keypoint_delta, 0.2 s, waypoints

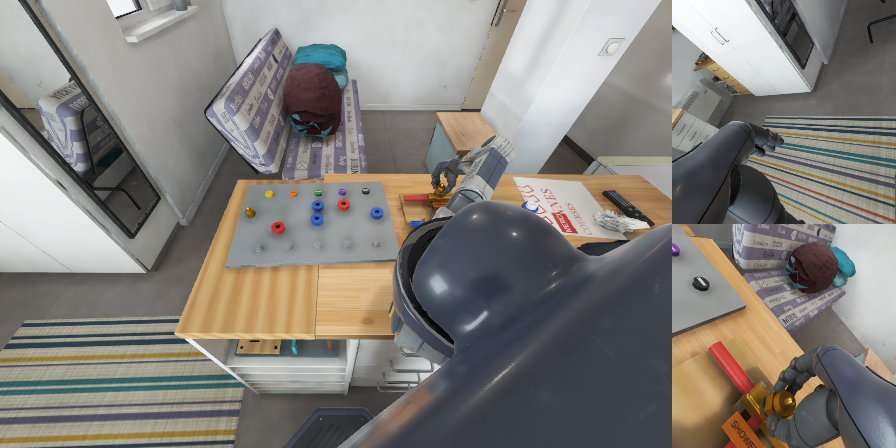R 354 564 667, 0 100 -1, -34 1 94, 23, tips 16 28 124, 23 66 125, 6 67 125, -9 40 64, -21 39 57. L -509 484 -36, 0 100 0, 71 0 -71, 96, tips 15 12 123, 21 -106 124, 4 -106 125, -13 -107 122, -28 -104 102. Base. Head -45 48. Camera 1550, 0 74 67, 100 0 0

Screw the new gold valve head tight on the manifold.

R498500502485500512515500488t500511497i500496499m500495498r500500497l501500498 L500500500500500500500500500 B500500500 E504499
